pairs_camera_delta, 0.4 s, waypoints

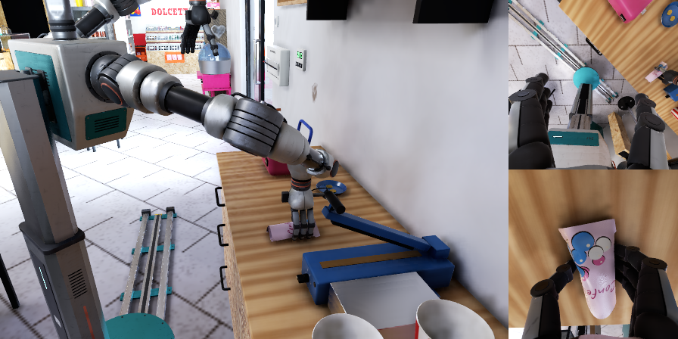R 140 185 1081, 0 91 42, 17 41 -90, 55, tips 0 -35 150, 23 38 148, 0 38 148, -23 38 148. L -193 -430 1220, 1 91 41, 76 26 -59, 126, tips 0 76 145, 23 -74 147, 0 -74 147, -23 -74 147. Base. Camera 1536, 0 -91 -41

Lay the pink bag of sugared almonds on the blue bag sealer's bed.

R: position x=+0 y=+3 z=+0 rotation rx=-0.4 ry=+0.0 rz=+0.0 grip=-54 thumb thumb_x=+0 thumb_y=+37 thumb_z=-13 index index_x=+0 index_y=-14 index_z=+0 middle middle_x=+0 middle_y=-21 middle_z=-4 ring ring_x=+0 ring_y=-14 ring_z=+0 | L: position x=+1 y=+0 z=+0 | base forward=+0 left=+0 turn_left=+0.0
